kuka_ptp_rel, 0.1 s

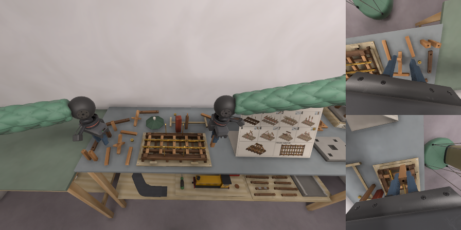R joints 102 51 -120 131 81 -69 -14, 563 -194 1043, 0 0 -100, -100 -7 0, 18. L joints 82 76 -96 134 78 -81 39, 526 354 1053, 0 0 -100, 35 94 0, 36. Torso joints 830. Base. Head 1 43. Camera 144 3 1594, 73 2 -69, 3 -100 0

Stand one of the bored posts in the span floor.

R: PTP_REL {A1 0.88, A2 -2.08, A3 1.12, A4 0.52, A5 1.52, A6 -0.56, A7 2.59}
R: GRIP(0.3)
L: PTP_REL {A1 0.19, A2 0.62, A3 -0.07, A4 -0.09, A5 0.23, A6 0.06, A7 -5.31}
